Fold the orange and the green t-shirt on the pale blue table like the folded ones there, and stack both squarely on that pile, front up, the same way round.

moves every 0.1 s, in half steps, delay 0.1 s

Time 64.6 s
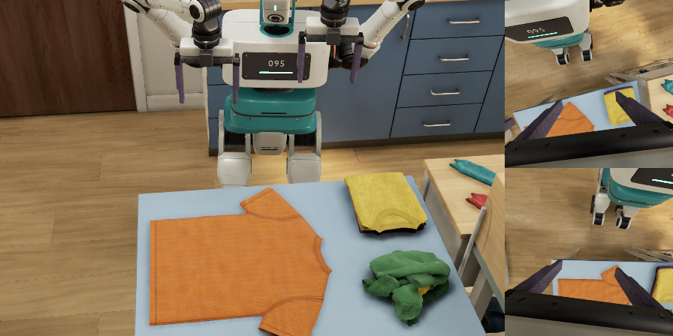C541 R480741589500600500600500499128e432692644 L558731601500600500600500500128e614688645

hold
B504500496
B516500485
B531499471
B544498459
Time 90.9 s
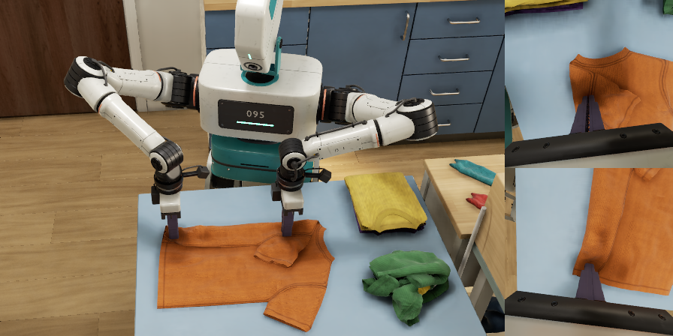C541 R459804528500600499511499401000e405714576 L532804532500600500512500401003e604718541

R503502523 L503500531
R504502519 L502502527
R503500515 L503502523
R503502513 L504500519
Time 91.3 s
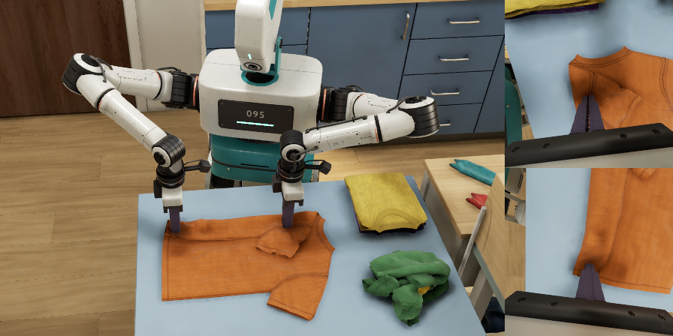C541 R459804533500600499511499401000e404714578 L533804539500600500512500401003e605717542

R504502511 L502500517
R502500509 L501500513
R503502507 L502500511
R501502504e504494501 L502500509
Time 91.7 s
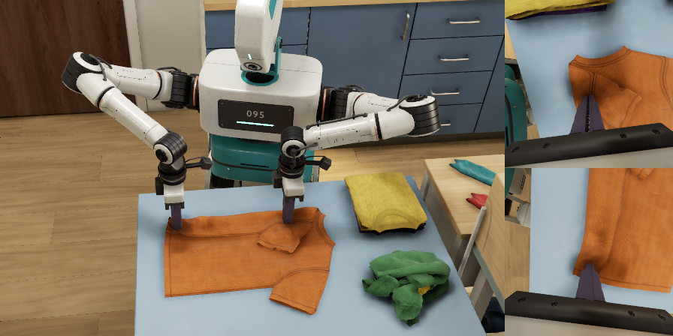C541 R460804535500600500511500401000e403713579 L533804543500600500512500401003e606717543

R502502502 L501502506
R502502502
R502492498 L500492498
R502472492 L502472492
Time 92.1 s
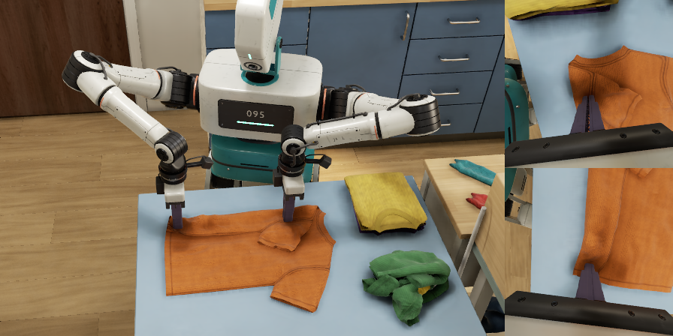C541 R460804536500600500511500401000e404713579 L533804544500600500512500401003e606716543

R502456484500500500510 L502456482500500500507e509484514
R501454476500500500509 L502454472e509486514
R499458467500500500516 L505458462500500500514e506492510
R497460458 L505462452
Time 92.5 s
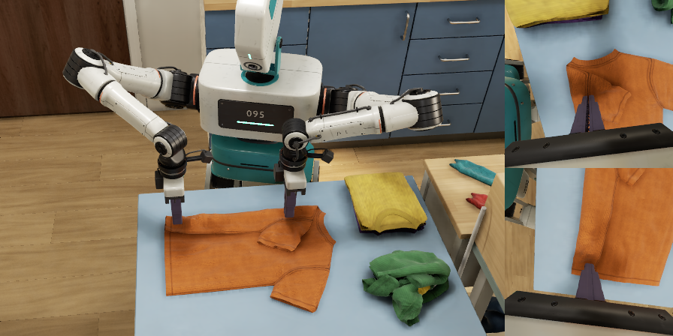C541 R461797533500600500511500401000e405711580 L534796540500600500512500401003e607714546

R497462452500500500516 L505464444500500500507
R495466443 L505468433
R492470435500500500512 L505470423498500500508
R490474426e534502469 L505474415e482502490
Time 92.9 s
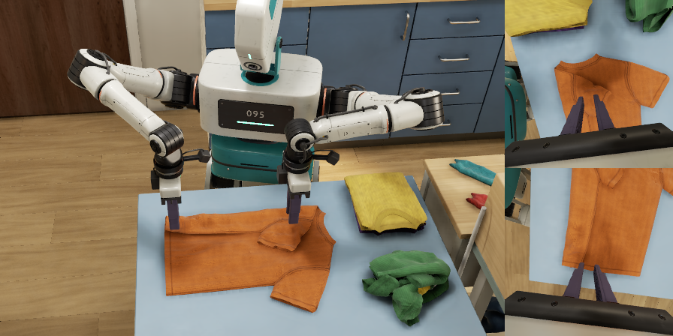C541 R460788522500600500511500401024e409710576 L535788528500600500512501401024e608715546

R492480435e533502471 L505480425e481500492
R496490464 L504490458
hold
hold
